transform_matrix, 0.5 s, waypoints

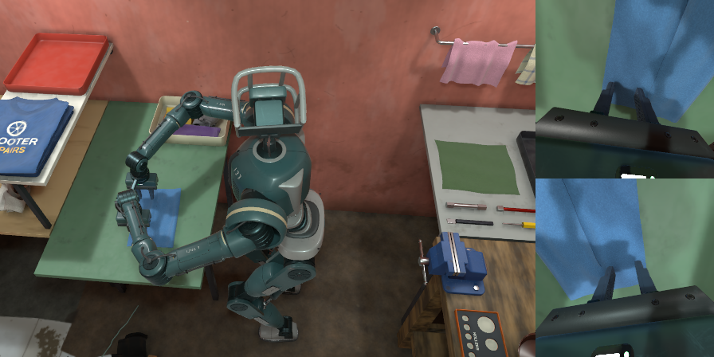R 526 -79 828, 6 0 -100, 99 10 6, 36. L 511 86 828, 6 1 -100, -99 -10 -6, 36. Base. Camera -63 914 2274, 7 -61 -79, -100 -9 -1
right matrix: -0.100 0.993 0.065 0.526 0.995 0.100 0.002 -0.079 -0.004 0.064 -0.998 0.828; gripper: 0.036
left matrix: 0.099 -0.993 0.064 0.511 -0.995 -0.099 0.011 0.086 -0.004 -0.065 -0.998 0.828; gripper: 0.036
base: 0.000 0.000 0.000

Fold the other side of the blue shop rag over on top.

right matrix: -0.101 0.994 -0.038 0.549 0.995 0.101 -0.008 -0.082 -0.004 -0.039 -0.999 0.855
left matrix: 0.098 -0.994 -0.042 0.537 -0.995 -0.099 0.000 0.084 -0.004 0.042 -0.999 0.856
